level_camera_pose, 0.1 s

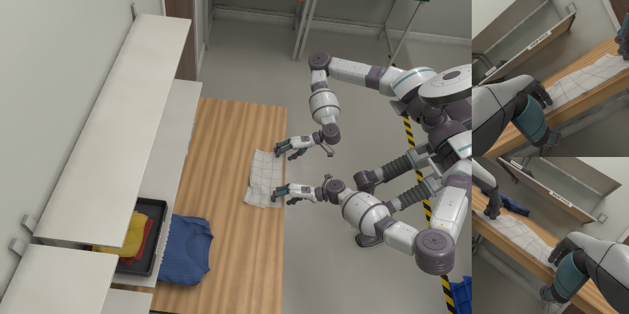R 339 1414 1037, -48 88 -4, -88 -48 -6, 60, tips 21 18 153, 29 98 154, 5 98 155. L 309 1416 788, -48 88 3, 88 48 -5, 64, tips 21 -16 153, 30 -99 154, 6 -101 154. Base. Camera 2194, 5 81 58, 100 -7 0
R585854509452588496412452494060t500500500i500500500m500500500 L577854447452588503588548495064t500500500i500500500m500500500 B500500500

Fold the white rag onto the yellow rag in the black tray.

R585854509453588496412452494058i501498500m501499500 Lm501502500
